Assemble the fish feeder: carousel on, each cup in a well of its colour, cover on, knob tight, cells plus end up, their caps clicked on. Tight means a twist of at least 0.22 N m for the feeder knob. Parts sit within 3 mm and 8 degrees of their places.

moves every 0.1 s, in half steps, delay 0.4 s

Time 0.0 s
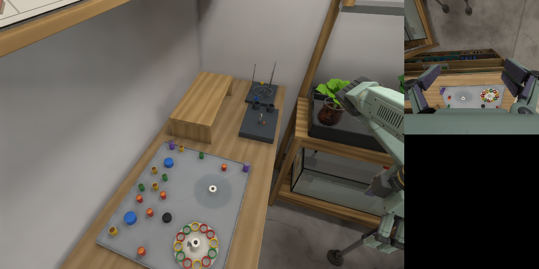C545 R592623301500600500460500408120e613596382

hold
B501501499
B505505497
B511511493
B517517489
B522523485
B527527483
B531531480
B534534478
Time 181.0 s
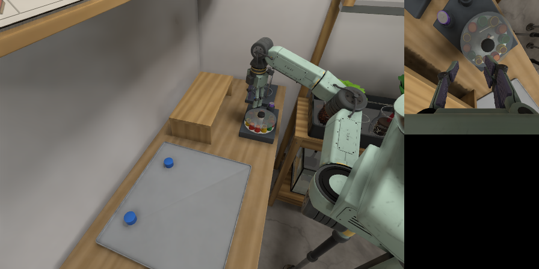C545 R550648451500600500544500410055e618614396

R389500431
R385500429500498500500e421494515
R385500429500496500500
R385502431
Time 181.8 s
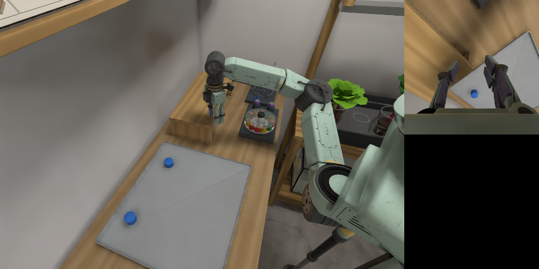C545 R501648420501600500548500412055e586609402

R392526434500498502500e401514488
R396542437e405524486
R401562441500498502500e411532485
R422578454e431536488
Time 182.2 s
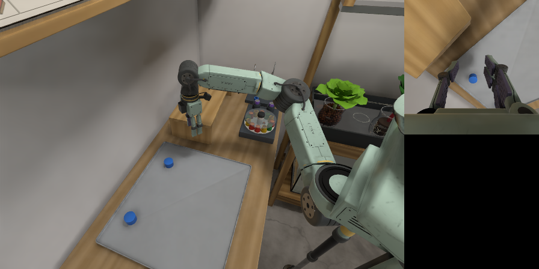C545 R477650406500600500549500413055e565607400

R448586470502498500500e456542496
R474578484
R489560494500498502500
R498534500
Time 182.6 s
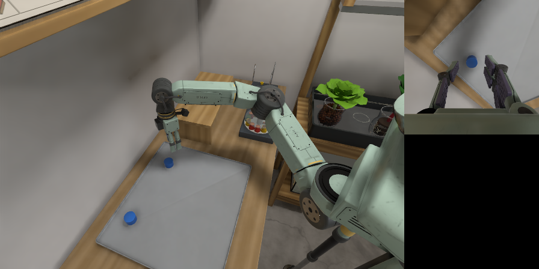C545 R458662393500600499550499413055e547613397

hold
R502504500
hold
hold
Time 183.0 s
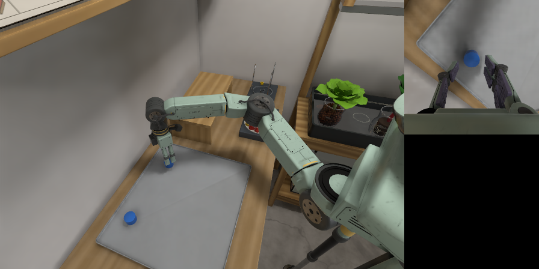C545 R454674391500600500551500414055e544619397

R498510500
R498520500
R498530500
R500534500
R500526500
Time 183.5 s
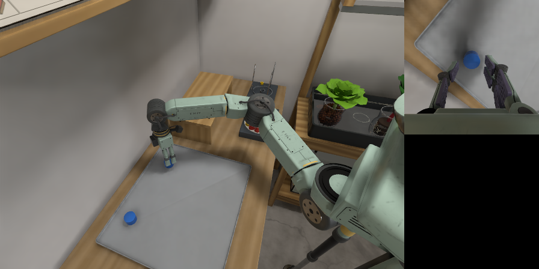C545 R454675391500600500551500414055e544620398

R500516500500500500460
R500506500500500500460
R500502500500500500460
R500500500500500500460
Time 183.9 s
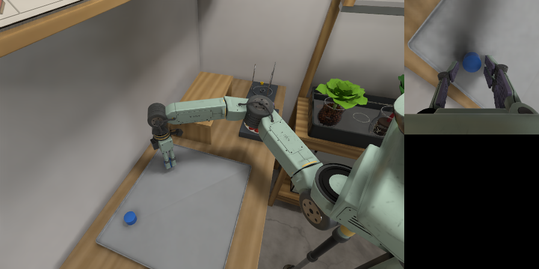C545 R454681391500600500551500414055e544623398

R500500500500500500460
R500500500500500500490
R500500500500500500490
R500500500500500500490
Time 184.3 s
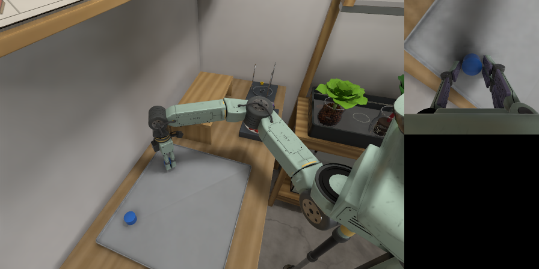C545 R454682391500600500551500414040e544623398

R500498500
R500484500
R502464500
R508436501500504500500
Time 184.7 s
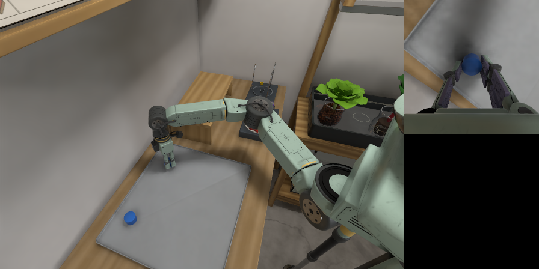C545 R454682391500600500551500414039e544623398

R518412503500506500500
R548400507500506500500
R579408511500508500500
R609434514500508500500
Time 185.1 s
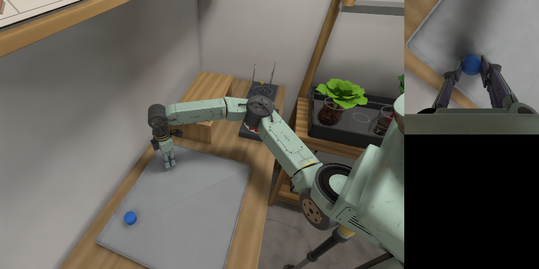C545 R454679391500600500551500414038e544622398

R627464516498508498500
R631488527498510498500e625496518
R632496539498512498500
R626500554498510498500
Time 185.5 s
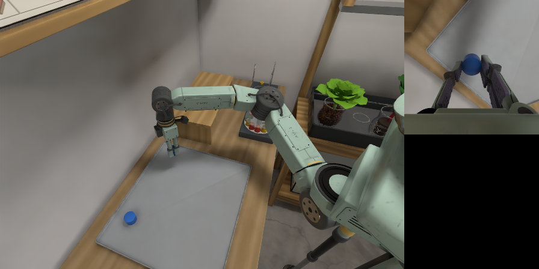C545 R466659393499600500546501411038e559609400

R622502568498510498500
R614502579498512498500
R607502588500512498500e588518490
R603502596500512498500
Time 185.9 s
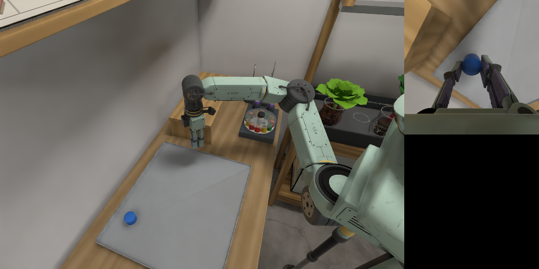C545 R492656399499600501539501408038e585609402

R599502599500512500500
R593502600500510498500
R590500604500510498500
R588500606502510498500
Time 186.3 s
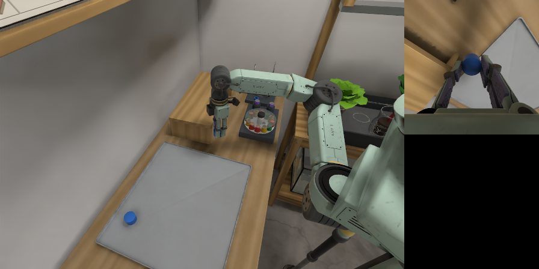C545 R512656414500600500533500406038e600611401

R588502608502512500500
R586502607502510500500e508512501
R585500609502510498500e497514506
R584502607502510498500
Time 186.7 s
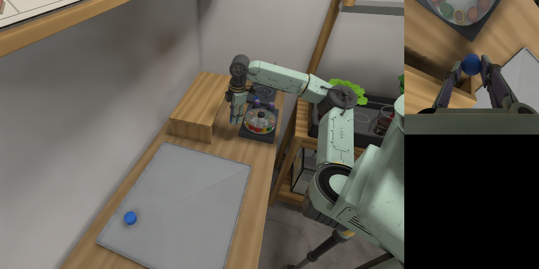C545 R531656435500600499526499403038e612614398

R582504605502510498500
R568508589502508498500
R556510573502506498500
R534514545
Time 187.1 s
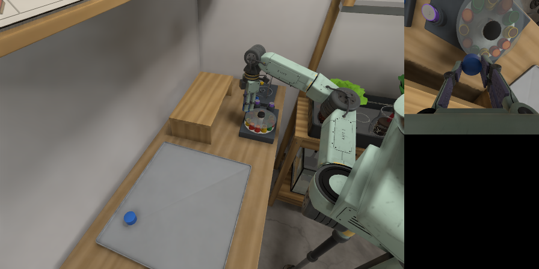C545 R549656457499600499519499402038e614616398

R517518525502502498500
R505512511
hold
hold
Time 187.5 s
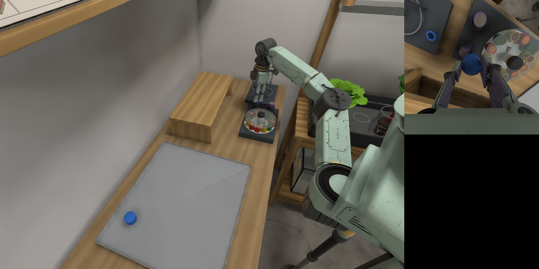C545 R564657476500600499513499401038e609618401

hold
R498504500
R498506500
R498512500
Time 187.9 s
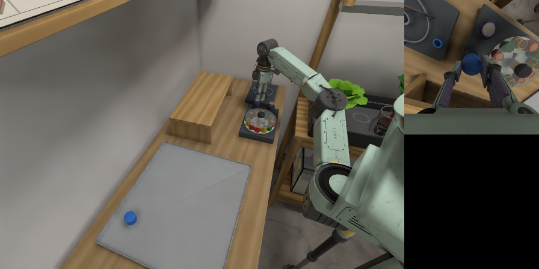C545 R566659479500600500512500401038e608619402

R500518500
R500522500
R500522500
R498522500
R500524500
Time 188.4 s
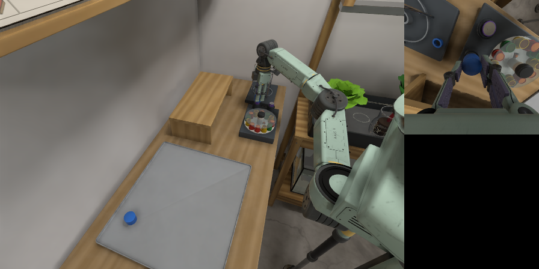C545 R566661479500600500512500401038e608620402

R500524500
R500520500
R500520500500500500500
hold
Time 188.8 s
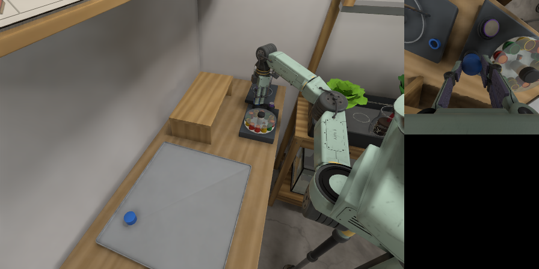C545 R566665479500600500512500401038e609622402

hold
R500514500
R500506500
R500502500
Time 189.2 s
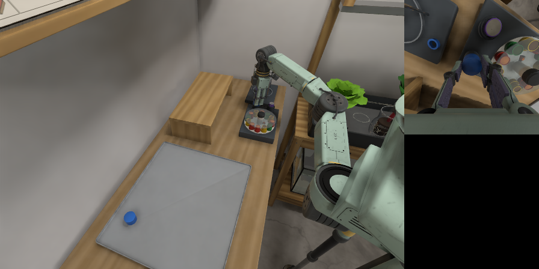C545 R566666479500600500512500401038e609622402

R500498500
R500496500
hold
hold
R500496500500500500511
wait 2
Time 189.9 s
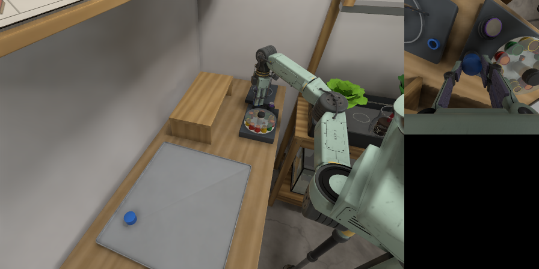C545 R566666479500600500512500401038e610622402

hold
hold
hold
R500492498
R500476500
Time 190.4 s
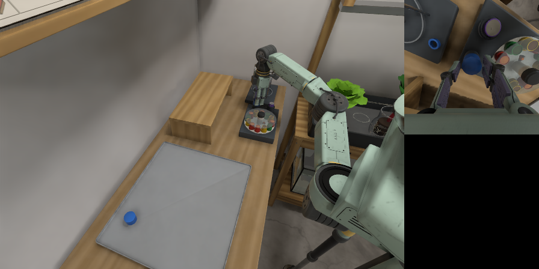C545 R566666479500600500512500401049e610622402

R495454493500498500500
R482430481500496500500
R459426460500492500505
R435438434500490500500
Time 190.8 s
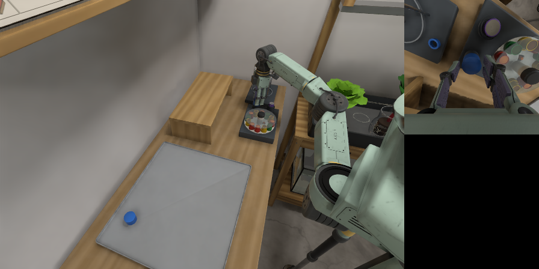C545 R566665479500600500512500401050e610622402

R416462413498490500500
R407480402498488500500
R405494399498488500500
R403500399500488502500e494498501
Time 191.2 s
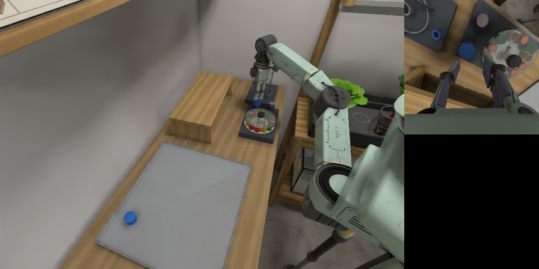C545 R558650471500600501517501401053e608614400

R403500399498488502500e483500506
R405502401498486502500e473496508
R403500401498486500500e462492509
R401500399498484500500
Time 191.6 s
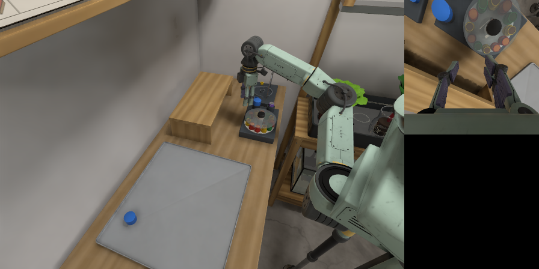C545 R541648453501600501524501403054e609611398

R401500399498484502500
R403502399498484502500
R403500399498484502500
R401500399500484500500
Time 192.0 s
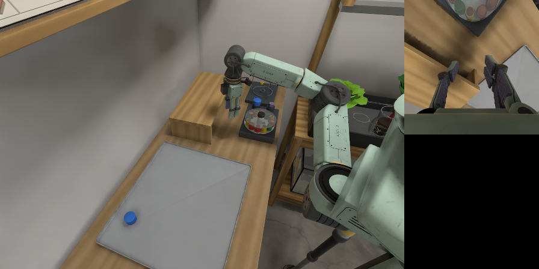C545 R522648432501600501533501406055e604610400

R403500401500484500500e417494504
R405502399498484502500
R403500399498484502500
R405500401500484500500
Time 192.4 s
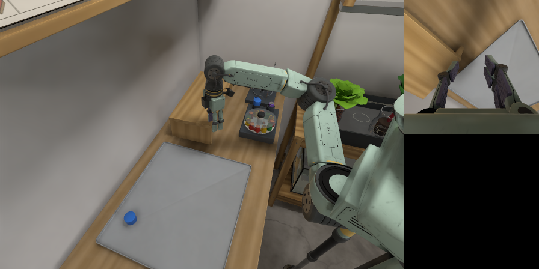C545 R500648409500600501545500411054e587606401

R403500399500484500500
R403502399500484502500e395498473
R403500399500486502500e394502467
R405500403500486502500
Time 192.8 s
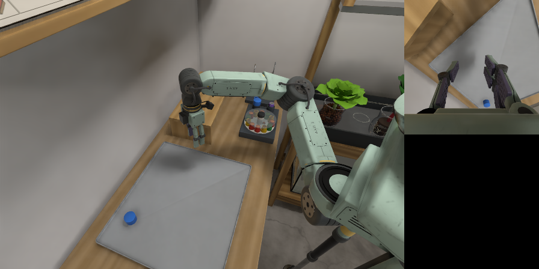C545 R483648390500600500553500415055e573605400

R403502401500486502500
R405508403500486502500
R405516401500486502500
R407526404500486502500
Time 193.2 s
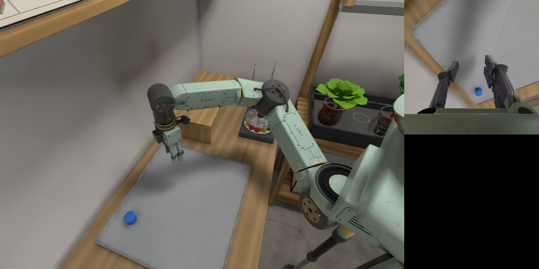C545 R460648367501600500563500423054e545604392

R410542408500488502500
R415562415500490502500
R429580429500490502500
R451592450500490502500
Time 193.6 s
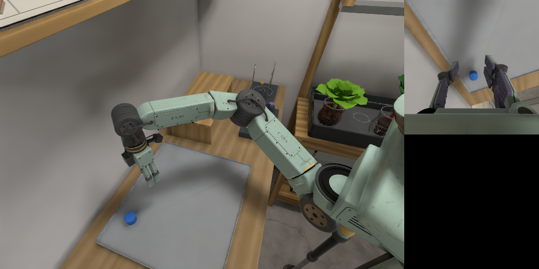C545 R441651346501600500571499429054e524606378

R473584474500492502500
R489566490500494502500
R496540499
hold
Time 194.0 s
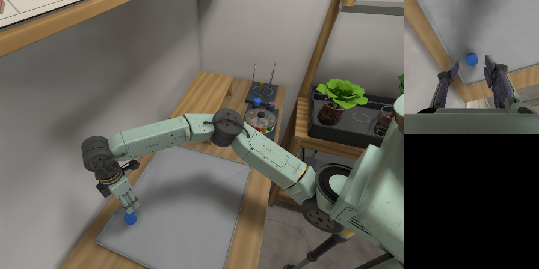C545 R427665331501600500576499435055e510614365

R500504502
hold
hold
R502508498
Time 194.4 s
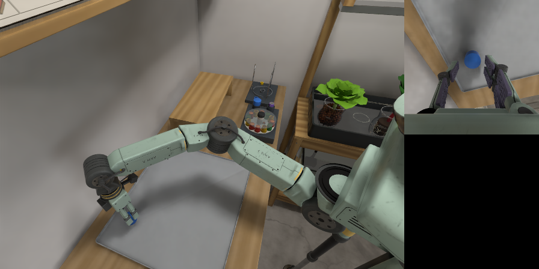C545 R426675329500600500577500437055e508618366

R503518496e501514506
R502530498e501520508
R500534500
R500528502
R500516500500500500460
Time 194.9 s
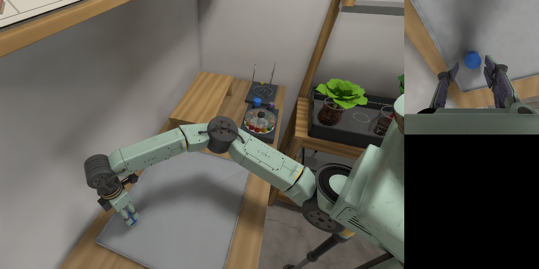C545 R426676329500600500577500437054e508620366

R500506500500500500460
R500502500500500500460
R500502500500500500460
R500500498500500500460
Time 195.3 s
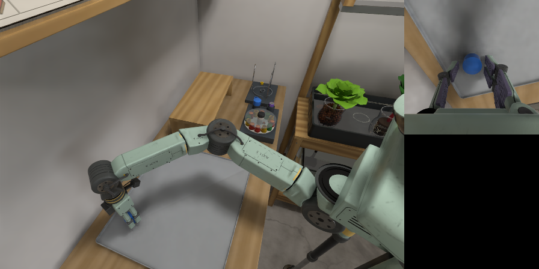C545 R426682329500600500577500437055e508622367

R500500500500500500490
R500500500500500500490
R500500500500500500490
R500498500
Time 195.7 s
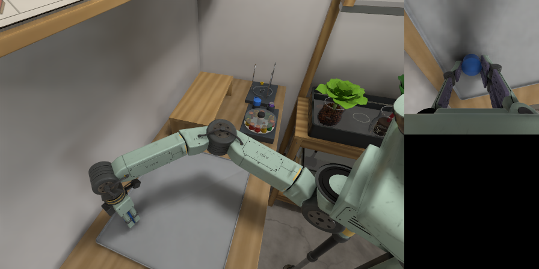C545 R426682329500600500577500437039e508623367

R500484500
R500464500
R502434502
R507408505
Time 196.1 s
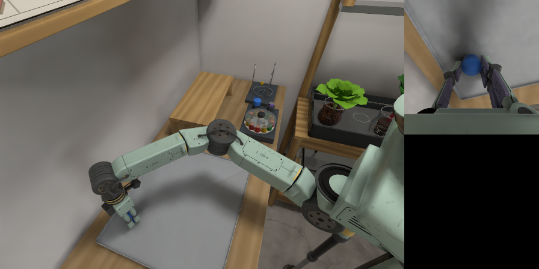C545 R426682329500600500577500437039e508623367

R523394522
R543392539
R568416560
R588442577
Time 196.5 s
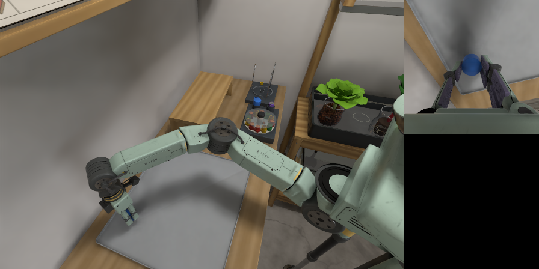C545 R426675329500600500577500437038e508619366

R600472589
R604490592e603494582
R604500594e606502576
R604502594e610504566
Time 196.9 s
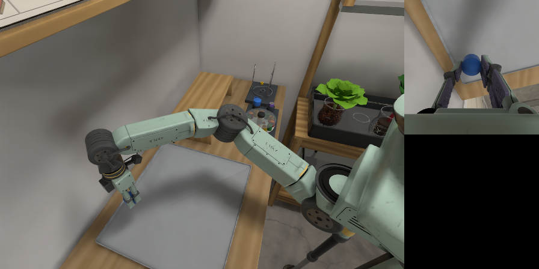C545 R434655336499600500577500437038e517608371

R604500594e613504557
R606502594e616510549
R606502594
R606502592500498498500
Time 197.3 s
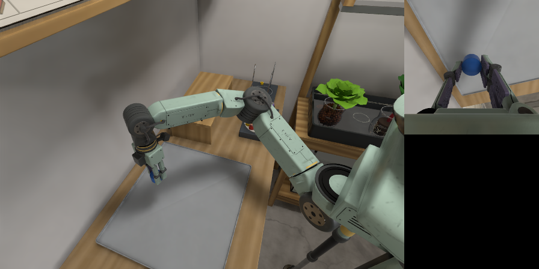C545 R457651357499600500577501437038e543605392

R604502592
R604502592e609520516
R602502591e606524509
R604502592e603524503
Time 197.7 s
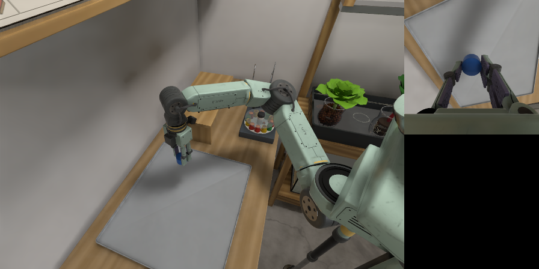C545 R479651377499600500577500437038e568607400

R604500594e598522496
R602500591
R602502591e590498477
R602502591e585488470
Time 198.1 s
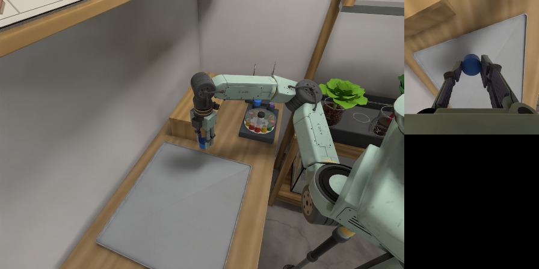C545 R500651396500600500578500437038e590612403

R604500592
R602500589
R604502594e556506476
R604500592e546488472
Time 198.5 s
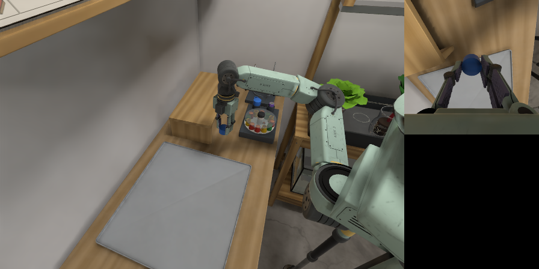C545 R521651415500600500578500437038e609613399

R604500592e538490475
R604498592
R604502594
R602502593
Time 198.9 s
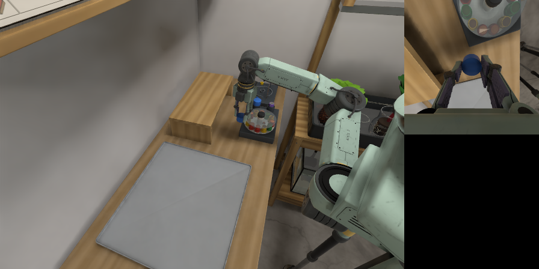C545 R539651432500600499578500437038e618614396

R600506591
R595510586
R581524572
R561534555
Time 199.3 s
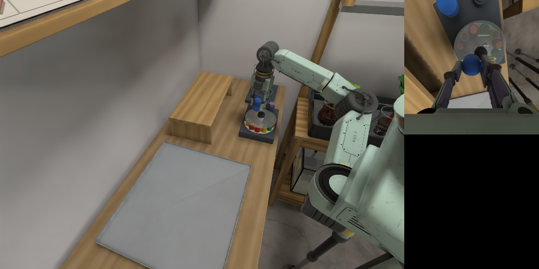C545 R561651451500600499578500437038e625614392

R530538531
R508532511
R496520501
hold
